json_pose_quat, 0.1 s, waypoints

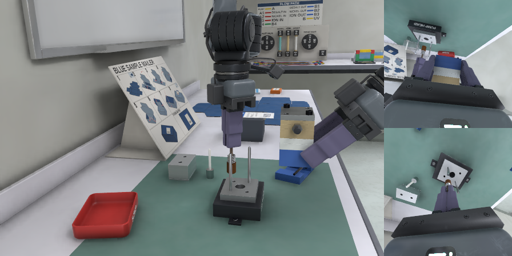R 472 -127 135, 0 0 -100, 76 65 0, 5. L 565 22 160, 6 -74 -67, 100 9 0, 60. Camera 1101 21 340, -90 -33 -27, -34 94 -4
{"right": {"position": [0.472, -0.127, 0.135], "rotation": [0.001, 0.417, 0.909, -0.002], "gripper": 0.005}, "left": {"position": [0.565, 0.022, 0.160], "rotation": [0.299, 0.618, 0.673, -0.275], "gripper": 0.060}}

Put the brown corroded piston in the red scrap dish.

{"right": {"position": [0.474, -0.169, 0.139], "rotation": [-0.002, 0.413, 0.911, -0.001], "gripper": 0.000}, "left": {"position": [0.565, 0.022, 0.162], "rotation": [0.300, 0.614, 0.676, -0.275], "gripper": 0.050}}
